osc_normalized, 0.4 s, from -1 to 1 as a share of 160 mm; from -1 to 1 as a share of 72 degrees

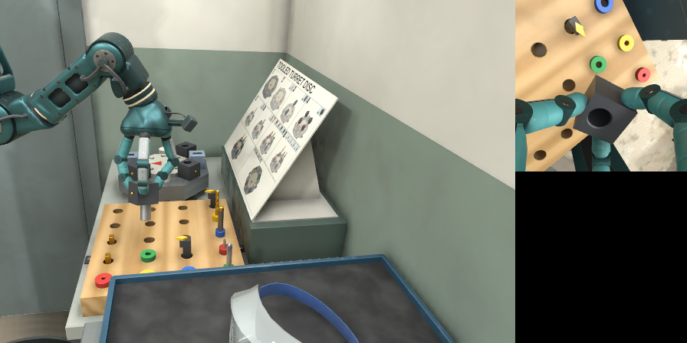R 447 -77 1029, 0 -35 -94, -78 -59 21, 38, tips 0 -23 149, 26 15 152, -26 15 151. Base. Camera 636 -767 1387, 3 91 -42, 100 0 6

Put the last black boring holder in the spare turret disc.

[0.127, 0.054, 0.007, -0.255, 0.092, 0.453, 0.68, 0.000, 0.000, 0.000, 0.000, 0.000, 0.000, 0.006, 0.006, 0.000, 0.000, 0.000, 0.000]
